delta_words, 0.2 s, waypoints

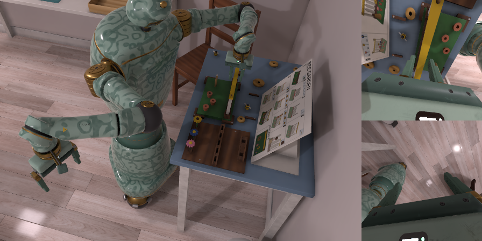R -343 811 474, 0 100 0, -59 0 -81, 110. L 267 885 1017, 0 100 0, -97 0 26, 34. Base. Camera 1038, 2 76 65, 100 -3 0

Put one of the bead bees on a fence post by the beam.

R right 0 L right 1 up 20 away 5 ccw 2
